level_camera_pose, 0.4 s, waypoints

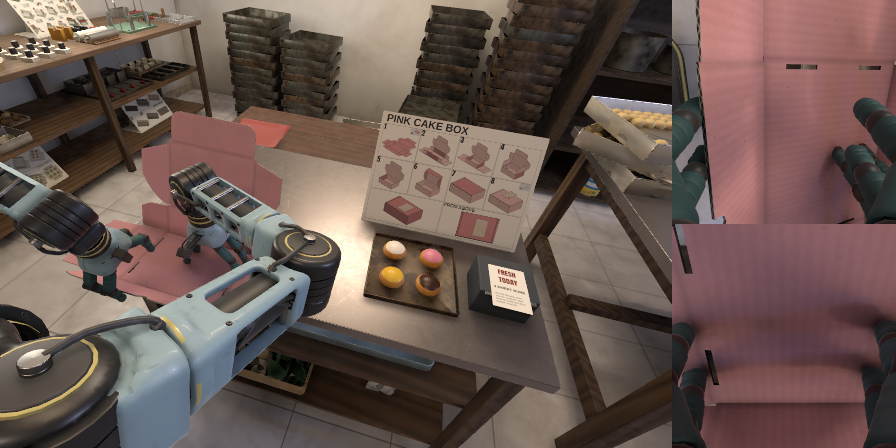R -233 582 512, 1 100 5, -96 0 26, 112, tips 18 -66 131, 19 67 131, -19 66 132, -19 -66 132. L -384 534 438, -7 92 39, 23 -36 90, 91, tips 19 53 131, 19 -55 131, -19 -56 130, -19 53 131. Base. Camera 1447, 5 66 75, 100 -8 0
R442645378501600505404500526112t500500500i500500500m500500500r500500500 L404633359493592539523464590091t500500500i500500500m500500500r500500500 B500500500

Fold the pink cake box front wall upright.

R442648378501600505403500524102t499506503i500493502m500499501r500500499 L408628376509590543522456587089i500504501m500507501r500501500
